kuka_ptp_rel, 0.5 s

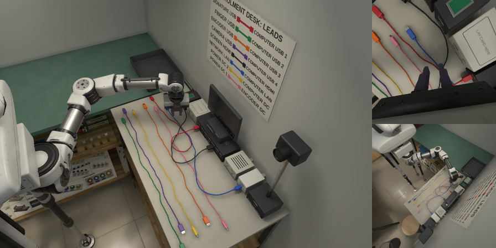R joints -60 100 87 87 -90 -94 -96, 797 190 69, 7 16 -99, 93 -36 1, 24. Torso joints 539. Base. Camera 444 -601 976, 30 59 -75, 89 -45 1

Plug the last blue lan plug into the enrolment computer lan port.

PTP_REL {A1 -2.53, A2 -1.19, A3 2.03, A4 -10.00, A5 1.35, A6 -0.53, A7 -4.51}
